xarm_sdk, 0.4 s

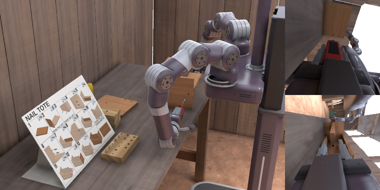R 287 -350 844, -9 100 -4, -12 3 99, 40. L 238 180 844, 10 -99 -3, -2 -3 100, 46. Base. Camera -168 1684 1663, 32 -85 -42, -93 -36 0
right.set_servo_cartesian([286.5, -349.8, 844.5, 92.3, 6.6, -174.7])
right.set_gripper_position(366)
left.set_servo_cartesian([238.2, 180.5, 844.5, 91.5, -1.4, 5.5])
left.set_gripper_position(417)
base.move(0.0, 0.0, 0.0)

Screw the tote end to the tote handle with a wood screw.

right.set_servo_cartesian([275.8, -350.5, 841.7, 91.0, 0.4, -175.9])
left.set_servo_cartesian([236.8, 147.6, 840.3, 90.8, -0.5, 4.5])
left.set_gripper_position(326)
base.move(0.1, 0.0, 0.0)
